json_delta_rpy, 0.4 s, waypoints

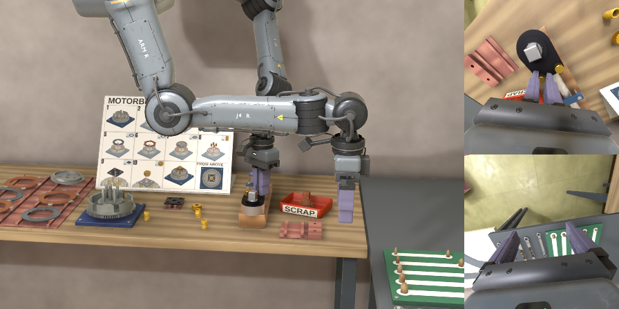R 505 -243 217, 0 0 -100, 0 100 0, 94. L 300 214 88, 0 0 -100, -70 71 0, 14. Base. Camera 425 -1711 775, -10 95 -29, 99 11 0

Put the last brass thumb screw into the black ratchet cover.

{"right": {"position": {"x": 0.0, "y": 0.0, "z": -0.1}}, "left": {"position": {"x": 0.0, "y": -0.1, "z": -1.0}, "rotation": {"roll": 0.0, "pitch": 0.0, "yaw": 0.4}, "grip": 0.31}, "base": {"forward": -0.1, "left": 0.1, "turn_left": 0.0}}
